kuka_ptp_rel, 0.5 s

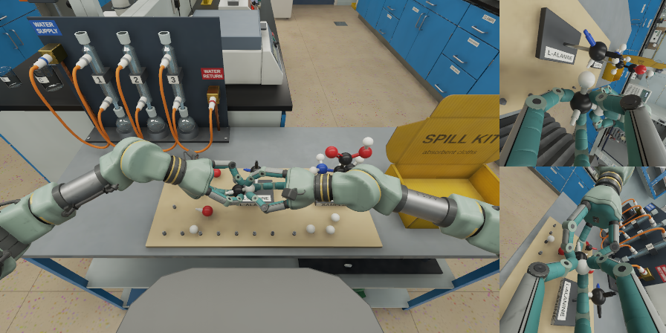R joints 52 48 -73 121 -109 26 -129, 440 -6 929, 24 91 -34, 95 -16 27, 16, tips 0 -16 145, 14 7 146, -13 8 145. L joints 49 43 -58 116 -113 61 0, 450 31 908, 12 -80 -59, 72 -34 61, 26, tips 0 19 143, 19 -12 145, -17 -13 145. Torso joints 352. Base. Head 0 48. Camera 104 0 1384, 67 0 -75, 0 -100 0

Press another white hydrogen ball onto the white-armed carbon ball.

R: PTP_REL {A1 0.02, A2 0.12, A3 0.04, A4 0.13, A5 0.07, A6 0.03, A7 -0.01}
R: GRIP(20.2)
L: GRIP(11.4)
L: SET_index({index_x 0.9, index_y -0.1, index_z 1.9})
L: SET_middle({middle_x 1.0, middle_y 0.0, middle_z 0.3})
